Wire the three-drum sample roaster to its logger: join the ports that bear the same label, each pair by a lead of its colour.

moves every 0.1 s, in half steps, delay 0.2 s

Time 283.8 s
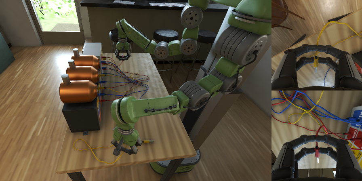C542 R483635488499600504402500481000t520494628i518503629m482511629r482489629e554601470 L500646319502600503407500537000t518506630i518495630m482487628r482510628e567595351

R502484398500464500500
R506488397497464500500
R512490397497464500500
R516494399497464500500
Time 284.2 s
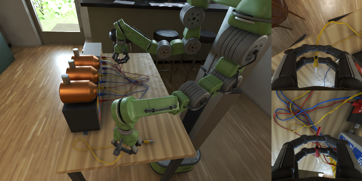C542 R483632469499600504409501459000t520494628i518503629m482511629r482489629e555598465 L500646319502600503407500537000t518506630i518495630m482487628r482510628e567595351

R519498399499464498500
R517500398497464500500
R517504398498466501500
R517508401498464501500
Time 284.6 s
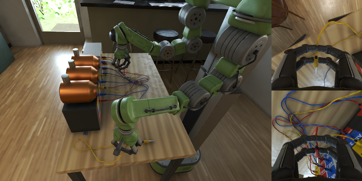C542 R486631445498600503425501434000t520494628i518503629m482511629r482489629e557597457 L500646319502600503407500537000t518506630i518495630m482487628r482510628e567595351

R516514402499464498500
R513522405499464498500
R510532404497464500500
R507538407498464501500
